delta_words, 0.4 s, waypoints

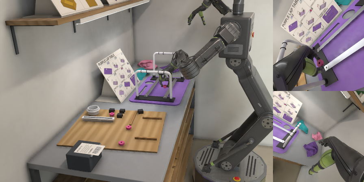R 448 332 2210, 1 100 0, -90 1 43, 96, tips 15 -12 123, 21 106 124, 4 106 125, -13 107 122, -28 104 102. L 154 645 1728, -5 99 -14, 94 0 -33, 14, tips 15 -26 124, 15 -66 125, 6 -45 63, -10 -42 56, -22 -42 51. Base. Camera 742, -2 36 93, 100 5 0

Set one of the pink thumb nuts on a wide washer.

R right 0 tipaway 0t500500500i500500500r500500500 L down 31 near 17 ccw 1 close 14t500487497i501512496m500501501r500500501l500500500 B500500500
